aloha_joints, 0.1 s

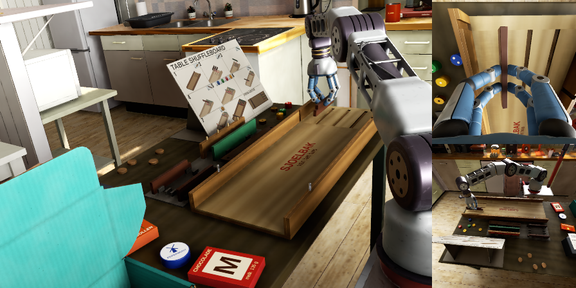R joints 55 64 35 -3 83 126, 728 -634 74, -6 0 -100, -100 1 6, 4, tips 18 -10 146, 18 10 146, -18 10 146, -18 -10 147. Torso joints 362. Base. Camera 223 691 543, 55 -74 -39, -82 -55 -12
[0.960, 1.111, 0.618, -0.047, 1.450, 2.200, 0.03, 0.018, -0.010, 0.146, 0.018, 0.010, 0.146, -0.018, 0.010, 0.146, -0.018, -0.010, 0.147, 0.362, 0.000, 0.000, 0.000]

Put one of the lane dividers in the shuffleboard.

[0.937, 1.202, 0.465, -0.117, 1.560, 2.213, 0.00, 0.018, 0.008, 0.137, 0.018, -0.012, 0.135, -0.018, -0.013, 0.135, -0.018, 0.015, 0.132, 0.362, 0.000, 0.000, 0.000]
